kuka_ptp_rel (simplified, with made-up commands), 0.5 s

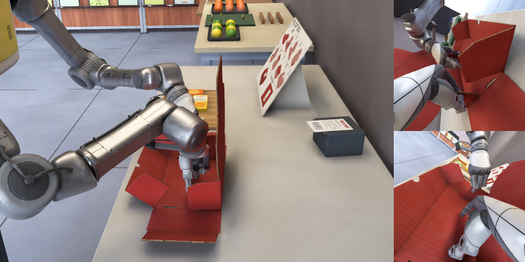R joints 32 25 -42 96 60 -68 -33, 578 -43 21, 1 1 -100, 14 99 1, 54, tips 11 3 134, 16 99 135, 7 47 79, -11 43 70. L joints 15 32 -35 111 43 -47 -53, 602 120 53, 58 -6 -82, -7 99 -13, 0, tips 19 -44 122, 20 -57 123, 7 -48 68, -11 -47 60. Torso joints 809. Base. Camera 653 -1010 627, -6 90 -43, 100 5 -3

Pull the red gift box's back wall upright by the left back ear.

R: PTP_REL {A1 -1.54, A2 5.49, A3 1.65, A4 18.36, A5 -5.66, A6 -5.94, A7 8.36}
R: GRIP(29.8)
R: SET_thumb({thumb_x 2.7, thumb_y 15.1, thumb_z -10.8})
R: SET_index({index_x -0.3, index_y -15.5, index_z -11.4})
L: PTP_REL {A1 -0.25, A2 0.00, A3 -0.01, A4 0.24, A5 -0.25, A6 0.05, A7 0.02}
L: GRIP(0.1)
SET_torso({t1 1.3})
